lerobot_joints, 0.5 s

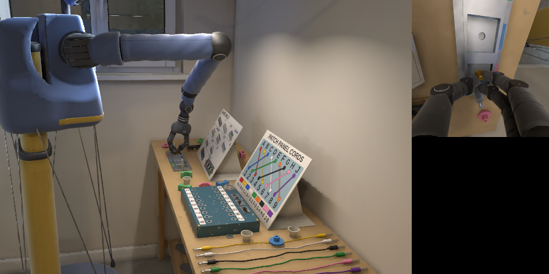R joints 96 22 -127 112 -43 1 9, 597 11 902, -13 24 -96, -96 23 19, 0, tips 0 -13 176, 15 12 179, -15 4 176. Torso joints 857. Base. Camera -225 -1920 1566, 45 85 -27, 89 -46 2
{"j1.pos": 95.7, "j2.pos": 22.3, "j3.pos": -126.8, "j4.pos": 111.7, "j5.pos": -42.7, "j6.pos": 1.4, "j7.pos": 9.2, "grip.pos": 0, "thumb_x.pos": 0.0, "thumb_y.pos": -12.8, "thumb_z.pos": 175.9, "index_x.pos": 15.2, "index_y.pos": 12.4, "index_z.pos": 178.7, "middle_x.pos": -15.2, "middle_y.pos": 4.4, "middle_z.pos": 175.7, "t1.pos": 857.3, "forward.pos": 0.0, "left.pos": 0.0, "turn_left.pos": 0.0}

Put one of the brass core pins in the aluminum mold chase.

{"j1.pos": 95.4, "j2.pos": 22.3, "j3.pos": -126.9, "j4.pos": 111.6, "j5.pos": -42.6, "j6.pos": 1.2, "j7.pos": 9.1, "grip.pos": 0, "thumb_x.pos": 0.0, "thumb_y.pos": -10.8, "thumb_z.pos": 175.4, "index_x.pos": 15.2, "index_y.pos": 9.4, "index_z.pos": 177.7, "middle_x.pos": -15.2, "middle_y.pos": 4.1, "middle_z.pos": 175.5, "t1.pos": 857.4, "forward.pos": 0.0, "left.pos": 0.1, "turn_left.pos": 0.0}
